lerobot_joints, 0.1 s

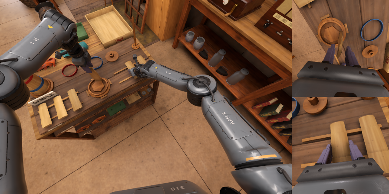R joints 71 3 -106 45 -25 -15 -76, 725 20 879, 61 27 -74, 41 -91 0, 53. L joints 99 17 -122 44 -73 27 23, 662 272 1032, 2 -1 -100, 99 -10 2, 34. Torso joints 486. Base. Camera 215 -8 1593, 36 -5 -93, -14 -99 0
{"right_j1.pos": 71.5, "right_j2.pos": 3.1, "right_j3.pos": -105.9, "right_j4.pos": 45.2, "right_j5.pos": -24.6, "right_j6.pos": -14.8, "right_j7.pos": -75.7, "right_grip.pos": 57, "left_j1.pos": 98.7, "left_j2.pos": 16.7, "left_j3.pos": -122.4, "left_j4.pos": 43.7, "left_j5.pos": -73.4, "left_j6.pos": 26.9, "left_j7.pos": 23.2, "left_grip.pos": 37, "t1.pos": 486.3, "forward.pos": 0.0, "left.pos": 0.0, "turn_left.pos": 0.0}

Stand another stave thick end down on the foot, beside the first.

{"right_j1.pos": 72.6, "right_j2.pos": 4.0, "right_j3.pos": -105.4, "right_j4.pos": 47.4, "right_j5.pos": -25.7, "right_j6.pos": -15.3, "right_j7.pos": -75.3, "right_grip.pos": 45, "left_j1.pos": 100.8, "left_j2.pos": 16.6, "left_j3.pos": -122.4, "left_j4.pos": 43.7, "left_j5.pos": -75.4, "left_j6.pos": 28.2, "left_j7.pos": 21.9, "left_grip.pos": 37, "t1.pos": 486.4, "forward.pos": -0.2, "left.pos": 0.1, "turn_left.pos": 0.0}
